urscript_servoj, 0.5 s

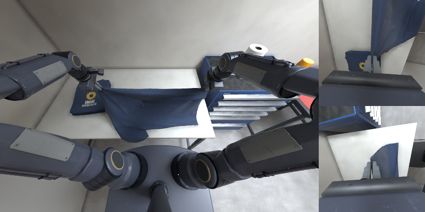R joints -9 9 -10 104 -22 52 -82, 464 -274 1126, 29 0 -96, -96 0 -29, 5. L joints 25 9 14 99 -22 54 -94, 465 351 1126, 29 0 -96, -96 0 -29, 4. Torso joints 588. Base. Head 0 57. Camera 42 0 1588, 54 0 -84, 0 -100 0
servoj([-0.1569, 0.1520, -0.1723, 1.8152, -0.3920, 0.9047, -1.4266]) # right
rq_move(243) # right
servoj([0.4292, 0.1495, 0.2509, 1.7292, -0.3837, 0.9378, -1.6361]) # left
rq_move(246) # left
set_torso([0.588])
set_base([0.000, 0.000, 0.0000])
set_head([0.0001, 0.9992])

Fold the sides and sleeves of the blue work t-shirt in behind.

servoj([-0.1308, 0.2906, -0.1641, 1.6545, -0.3632, 0.8762, -1.4564]) # right
rq_move(245) # right
servoj([0.3803, 0.2876, 0.2520, 1.5785, -0.4401, 0.9240, -1.5851]) # left
rq_move(253) # left
